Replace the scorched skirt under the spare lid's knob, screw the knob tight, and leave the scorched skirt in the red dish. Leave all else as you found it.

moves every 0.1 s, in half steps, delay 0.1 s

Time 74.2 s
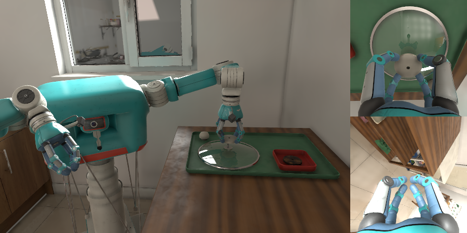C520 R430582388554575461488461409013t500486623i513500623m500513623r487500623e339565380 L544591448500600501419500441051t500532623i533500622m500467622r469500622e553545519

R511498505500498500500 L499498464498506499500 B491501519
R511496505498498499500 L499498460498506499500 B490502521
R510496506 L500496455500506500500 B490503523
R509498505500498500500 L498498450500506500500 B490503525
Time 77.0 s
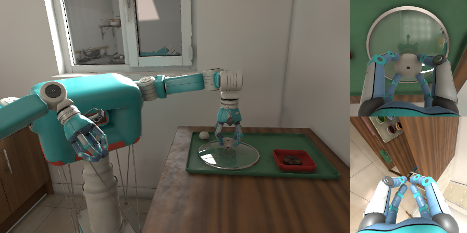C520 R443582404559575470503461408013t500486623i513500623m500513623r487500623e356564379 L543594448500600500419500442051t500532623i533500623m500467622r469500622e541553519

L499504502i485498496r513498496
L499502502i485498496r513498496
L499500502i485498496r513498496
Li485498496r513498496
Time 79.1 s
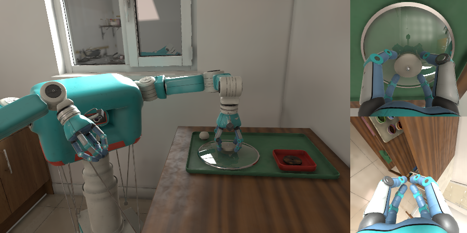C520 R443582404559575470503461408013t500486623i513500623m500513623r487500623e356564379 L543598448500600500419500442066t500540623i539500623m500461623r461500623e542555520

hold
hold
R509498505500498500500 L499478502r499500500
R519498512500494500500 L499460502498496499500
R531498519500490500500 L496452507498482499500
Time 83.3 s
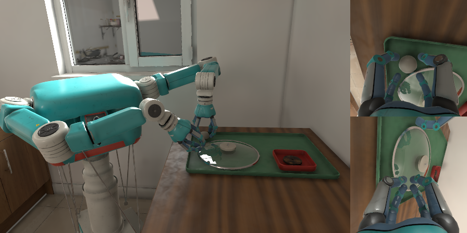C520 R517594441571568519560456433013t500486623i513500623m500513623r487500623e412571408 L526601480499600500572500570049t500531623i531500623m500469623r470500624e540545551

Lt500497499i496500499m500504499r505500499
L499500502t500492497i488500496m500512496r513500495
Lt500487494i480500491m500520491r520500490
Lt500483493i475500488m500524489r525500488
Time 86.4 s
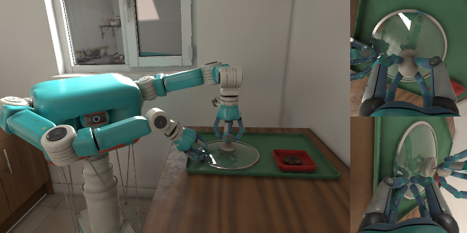C520 R521603442571568519560456433011t500489622i513500623m500513623r488500622e414576412 L543591448500600500536500593033t500523622i524500622m500477622r477500622e540546520

Rt500494503r494500503 L501504503
Rt500494503 L499504502
Rt500494503
hold
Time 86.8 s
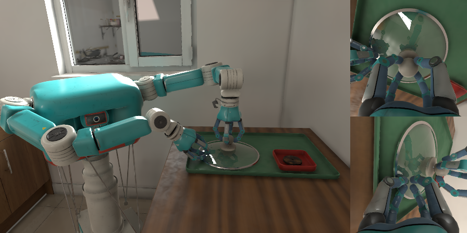C520 R521603442571568519560456433011t500488623i513500623m500513623r488500623e414576412 L544592448500600500536500593033t500523622i524500622m500477622r477500623e540547520

Rt500493503r494500503
hold
Rr493500503 L499498502500506500500
Rr493500502 L500498500500530500500
L500498500500558500500
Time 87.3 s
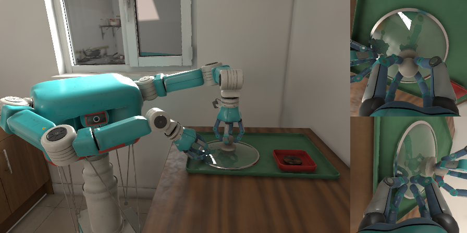C520 R521603442571568519560456433012t500488623i513500623m500513623r488500623e414576412 L544592448500600500537500593033t500523622i524500622m500477622r477500623e540547520

Rr493500502 L499498502500586500500
Rr493500502 L499498502499606502500
Rt500493502 L499498502499618502500
L500498500499618502500
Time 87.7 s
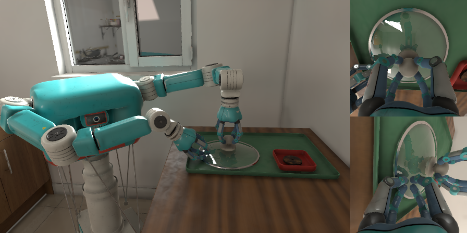C520 R521603442571568519560456433012t500487623i513500623m500513623r487500623e414576412 L544592448500600500582500557033t500523622i524500622m500477622r477500623e541548520

L500498500500618500500
Rt500493503r494500503 L500498500500618500500
L499498502499618502500
L499498502501620503500e500502500
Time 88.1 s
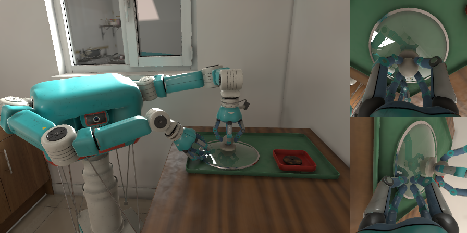C520 R521603442571568519560456433013t500487623i513500623m500513623r486500623e414576412 L544592448500600500597500474033t500523622i524500622m500477622r477500623e541550519

L499498502501618503500
L500498500499618502500
L500498500499618502500
L499498502500618500500
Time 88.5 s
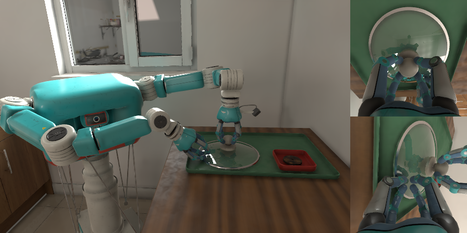C520 R521603442571568519560456433013t500486623i513500623m500513623r486500623e414576412 L544592448500600500542500409033t500523622i524500622m500476622r477500623e541550519

L499498502499618502500
Rt500494503 L499500502501620503500
L500500500502620501500
L500498500502620501500e500500496
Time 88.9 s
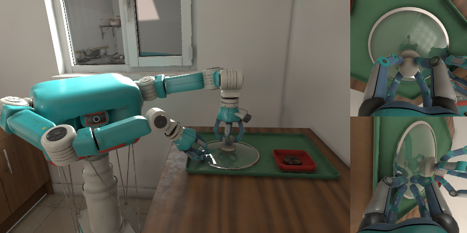C520 R521603442571568519560456433013t500486623i513500623m500513623r486500623e414576412 L544592448500600500458500409033t500523622i524500622m500476622r477500623e541552519

L500498500501618503500
Rt500495502r495500503 L500500500501618503500
L497500501499618502500
L497498501499620502500
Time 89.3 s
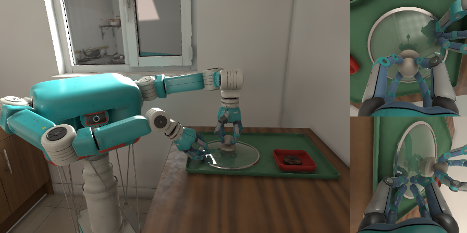C520 R521603442571568519560456433013t500486624i513500623m500513623r486500624e414576412 L544592448500600500401500484033t500523622i523500622m500476622r477500623e541553519

Rr495500502 L499500502502618501500
Rt500495501 L498500499502618501500
L498500499502620501500
L499500502499616502500t500489495i483499492m500517492r518499492
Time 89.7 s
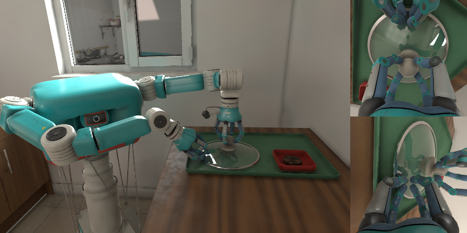C520 R521603442571568519560456433013t500486624i513500623m500513623r487500624e414576412 L544592448500600500418500557033t500523622i523500622m500476622r477500623e541554519

Rt500496502 L499500502499600502500t500496499i494500498m500506498r507500498
L497500501502572501500t500501500i501500500m500499500r499500500e499496497
Rt500497502 L498500499502514501500t500502500i502500500m500498500r498500500
L500500500500456500500t500503500i503500500m500497500r497500500
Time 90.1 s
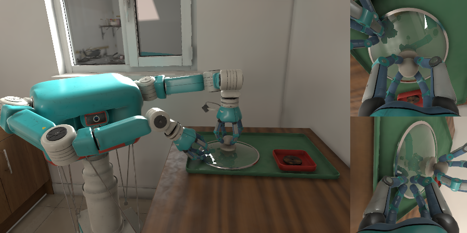C520 R521603442571568519560456433014t500486623i513500623m500513623r487500623e414576412 L544592448500600500475500597035t500524623i524500622m500475622r475500623e541554519

L499498502498414499500t500503500i504500500m500496500r497500500
L499496502499392497500t500503500m500497500
L500496500501382498500t500501500r498500499
Rt500497501 L502498501501380498500t500501500m500499500r498500499
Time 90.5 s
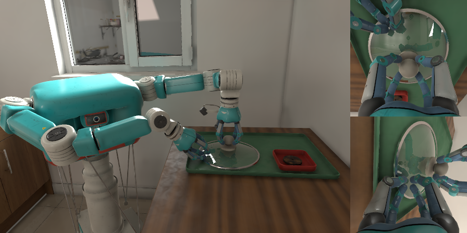C520 R521603442571568519560456433013t500486623i513500623m500513623r487500623e414576412 L543592448501600500422501563043t500528623i528500622m500472622r472500623e541553519

L501498503500380500500t500502500i502500500m500499500r498500500
Rr494500501 L501498503498380499500i502500501m500498501
L500498500499380497500
L500498500501380498500e500490500
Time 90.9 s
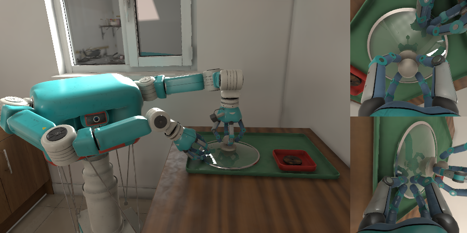C520 R521603442571568519560456433013t500486623i513500623m500513623r487500623e414576412 L543593448500600500400500491046t500530623i530500623m500471623r470500623e541553519

L500496500500380500500
Rr495500502 L499496502498380499500
L499498502501380498500
Rt500497502 L499498502501380498500
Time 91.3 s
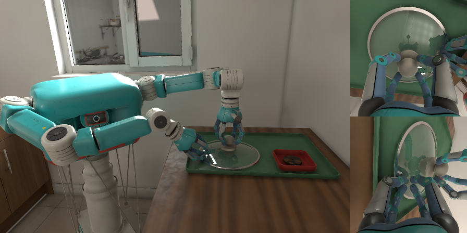C520 R521603442571568520560456433013t500487623i513500623m500513623r487500623e414576412 L544593448500600500444500417047t500530623i531500623m500469623r470500623e541551519

Rr495500503 L500498500501380498500
L500498500499380497500
L500498500499380497500
L499496502500380500500e498488503
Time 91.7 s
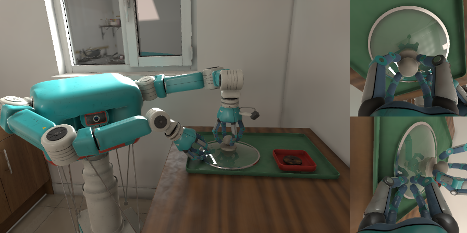C520 R521603442571568520560456433013t500487623i513500623m500513623r487500623e414576412 L543593448500600500528500404047t500530623i531500623m500469623r470500623e541551519

Rt500497501 L499496502500380500500
L500496500501380498500
L502498501499380497500
L499498502499380497500
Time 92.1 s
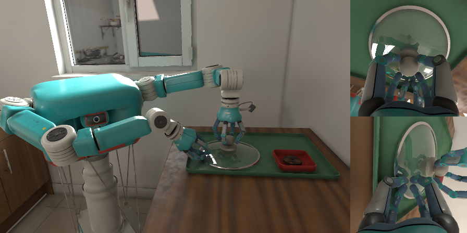C520 R521603442571568519560456433013t500487623i513500623m500513623r487500623e414576412 L543592448500600500592500461047t500530623i531500623m500469623r470500623e541549519

L501498503501380498500
L499498502500380500500
Rt500498501 L500498500500380500500
L500496500501384498500t500497501i495500500m500505500r504500500
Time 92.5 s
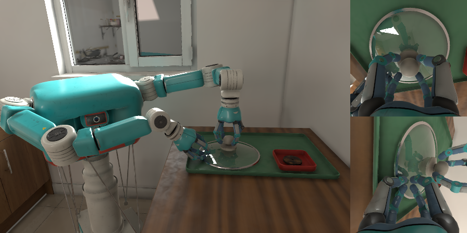C520 R521603442571568519560456433013t500487623i513500623m500513623r487500623e414576412 L543593448500600500589500546047t500530623i531500623m500469623r470500623e541548520

Rr494500502 L500496500501400498500t500496501r505500500
L499498502498424499500t500496500i495500500m500506500
L499498502498456499500t500494500i494500500m500506500r505500500
L499498502500484500500t500497499i496500499m500504499r504500499
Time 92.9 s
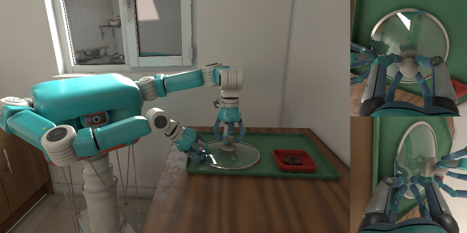C520 R521603442571568519560456433013t500487623i513500623m500513623r487500623e414576412 L544592448500600500535500594040t500527623i527500623m500474623r473500623e541547520

Lt500493497i490500496m500510496r510500496
Lt500490495i486500493m500515493r516500493
L499498502500506500500t500488495i485500493m500516493r517500493e498490499
L499496502500530500500i486500494e499494502
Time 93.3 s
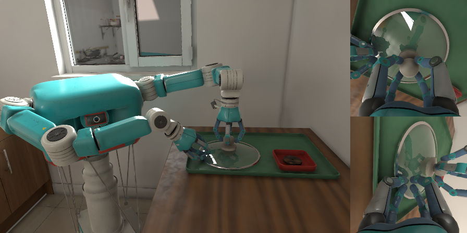C520 R521603442571568520560456433013t500487623i513500623m500513623r487500623e414576412 L544592448500600500528500596035t500525623i523500622m500477623r475500623e541547520

L499496502500560500500
L499496502499588502500
L500496500499608502500
Rr493500502 L500496500499618502500
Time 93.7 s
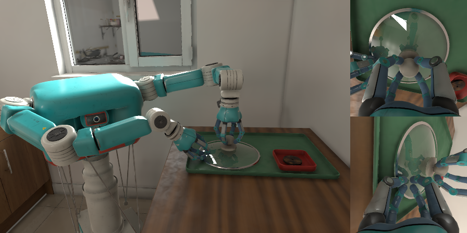C520 R521603442571568520560456433013t500487623i513500623m500513623r487500623e414576412 L544593448500600500571500571034t500524622i522500622m500477623r475500623e541548520

L498496499500620500500
Rr493500503 L497496501500620500500
L497496501501620503500i486500494m500516493r517500493
L497496501501620503500t500487494i483500492m500518491r520500491
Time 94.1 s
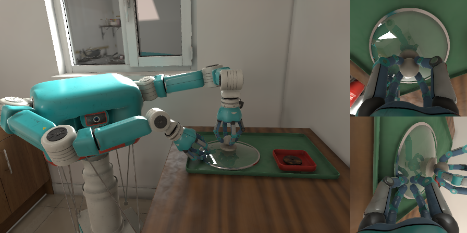C520 R521603442571568520560456433012t500487623i513500623m500513623r487500623e414576412 L544593448500600500600500501034t500524623i522500622m500477623r475500623e541549520

L497496501499622502500t500485493i481500491m500520490r522500490
L497496501499620502500t500484493i480500490m500521489r523500489e499498497
L497496501499620502500
L497496501499620502500
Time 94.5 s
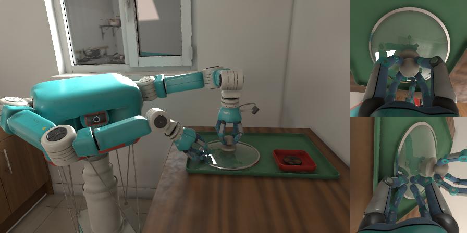C520 R521603442571568519560456433012t500487623i513500623m500513623r487500623e414576412 L544593448500600500556500417033t500524622i522500622m500477622r476500622e541550519

L497496501501622503500
L496496500502620501500
L496496500500620500500
L496496502499622502500
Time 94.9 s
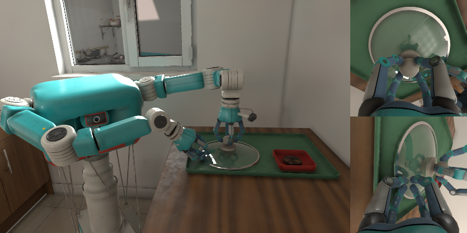C520 R521603442571568519560456433012t500487623i513500623m500513623r487500623e414576412 L544593448500600500482500402033t500524622i522500622m500477622r476500622e541551519

L496496502501622503500
L497496501501620503500
L497496501501620503500
L497496501500620500500e500500500
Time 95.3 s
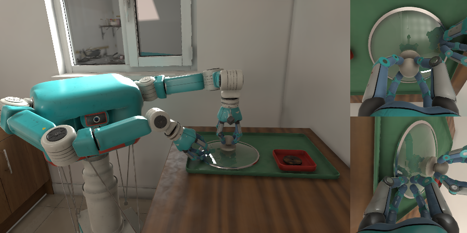C520 R521603442571568519560456433012t500487623i513500623m500513623r487500623e414576412 L544593448500600500412500452033t500524622i522500622m500477622r476500622e541553519

L497496501500620500500
L497496501501620503500
L497496501501622503500t500487494i484500492m500518491r519500491
L497496501499620502500t500485493i481500491m500520490r521500490
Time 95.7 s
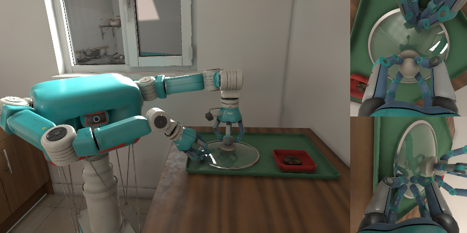C520 R521603442571568519560456433012t500487623i513500623m500513623r487500623e414576412 L544593448500600500412500547033t500524622i522500622m500477622r475500622e541554519

L497496501500618500500t500488495i485500494m500517493r517500493
L499496502500600500500t500496498i495500498m500506498r506500498
L500496500500574500500t500501500i501500500m500499500r499500500
L500496500500516500500t500502500i502500500m500498500r498500500
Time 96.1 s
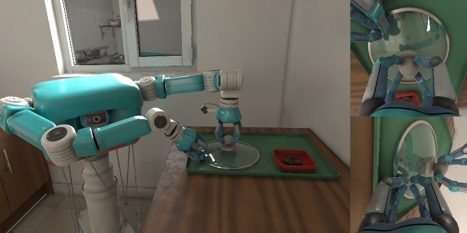C520 R521603442571568519560456433012t500487623i513500623m500513623r487500623e414576412 L543593448500600500464500593034t500524622i522500622m500477623r475500623e542554519

L499498502500456500500t500503500i503500500m500497500r497500500e500492500
L499498502500412500500t500503500i503500500m500497500r497500500
L502498501501390498500i503500500m500497500
L502498501501384498500t500501500
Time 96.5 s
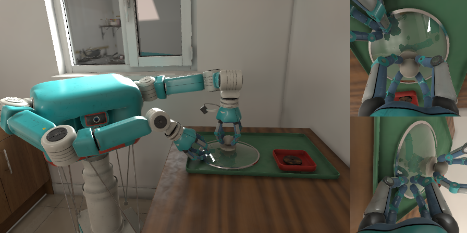C520 R521603442571568519560456433012t500487623i513500623m500513623r487500623e414576412 L543593448500600500446500584040t500528623i525500622m500474623r471500623e541554519

L499498502501382498500t500501500i503500500m500497500
Rr492500504 L499496502498380499500t500501500
L500496500498378499500t500502500i503500501r499500500
L502498501501380498500
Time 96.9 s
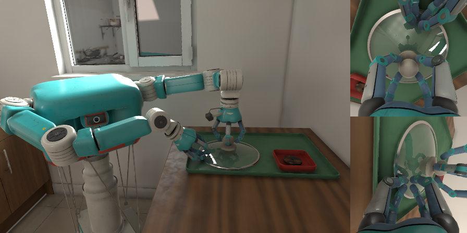C520 R521603442571568519560456433012t500487623i513500623m500513623r487500623e414576412 L543593448500600500401500513045t500529623i528500622m500471623r470500623e541553519

L500498500501382498500m500499500
L499498502499380497500i501500500e500492500
Rr491500503 L499498502498380499500
L501498503498380499500
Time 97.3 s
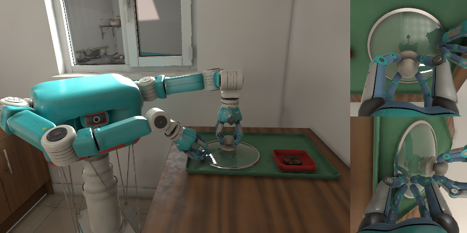C520 R521603442571568519560456433013t500487623i513500623m500513623r488500624e414576412 L544593448500600501427501432048t500531623i530500623m500470623r469500623e541552519

L502500501501380498500
L500496500501380498500
L499496502500380500500e498490503
L499498502498380499500
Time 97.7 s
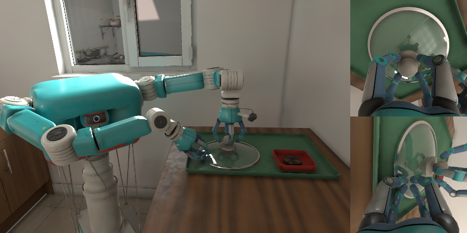C520 R521603442571568519560456433013t500487623i513500623m500513623r488500623e414576412 L544593448500600500506500400048t500531623i531500623m500469623r469500623e541551519

L500498500499380497500
Rr490500503 L500496500501380498500
L501498503501380498500
L501498503501380498500
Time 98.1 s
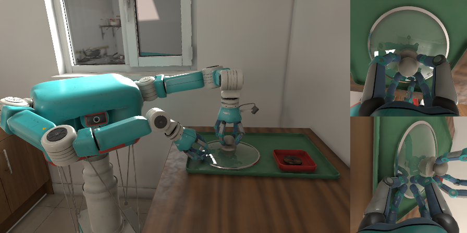C520 R521603442571568519560456434013t500487623i513500623m500513623r487500623e414576412 L544593448500600500581500441048t500531623i531500623m500469623r469500623e541550519

L500498500498380499500
Rr490500503 L500496500498380499500
L499496502501382498500e497486501
L500498500501380498500
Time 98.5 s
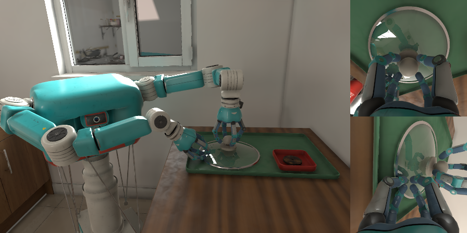C520 R521603442571568519560456434012t500487623i513500623m500513623r487500623e414576412 L544593448500600500593500536048t500531623i531500623m500469623r469500623e541548520

L500498500500382500500t500497500i496500500m500504500r504500500
L499498502500400500500t500491500i495500500r505500500
L499498502500422500500t500496500m500504500
L500498500500456500500t500496500i495500500m500504500r505500500
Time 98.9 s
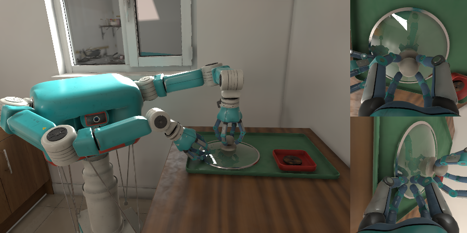C520 R521603442571568519560456434012t500487623i513500623m500513623r487500623e414576412 L544593448500600500541500591041t500526623i527500623m500472623r473500623e541547520

L500498500500484500500t500502500i495500500m500504500r505500500
Lm500504500
Lt500496499i495500498m500504499r505500498
Lt500489496i486500494m500513495r515500494
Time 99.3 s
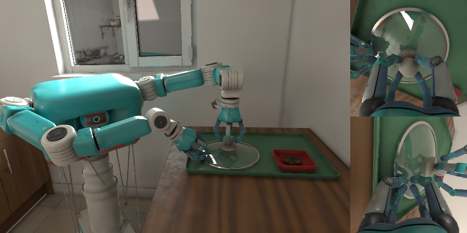C520 R521603442571568519560456434012t500487623i513500623m500513623r487500623e414576412 L544593448500600500528500596038t500527623i525500624m500475623r475500624e540547520

Lt500483493i477500488m500521489r523500488
Lt500483492i476500487m500523488r524500487
Lt500484493i477500488m500522489r524500488
L500498500
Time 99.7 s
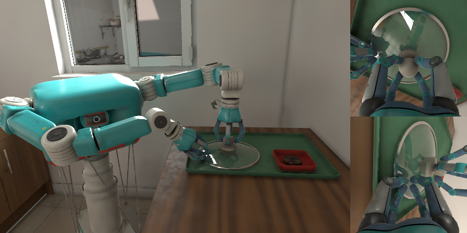C520 R521603442571568519560456434012t500487623i513500623m500513623r487500623e414576412 L544593448500600500529500596033t500524622i523500622m500477622r476500623e540547520

hold
hold
L501498503500530500500
L501498503500562500500
L499498502500590500500
